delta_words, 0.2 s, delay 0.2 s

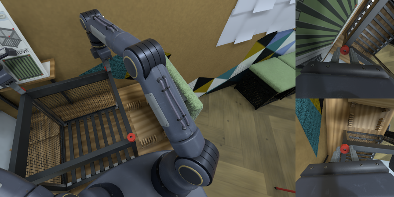R -208 474 532, 0 100 0, 57 0 -82, 28. L -574 472 382, -2 100 5, 80 4 -60, 29. Base. Camera 881, 0 82 58, 100 0 0

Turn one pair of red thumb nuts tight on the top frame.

R right 1 up 1 away 1 tipaway 1 cw 51 close 4 L right 1 up 1 tipnear 1 cw 51 tipleft 3 close 6 B500500500
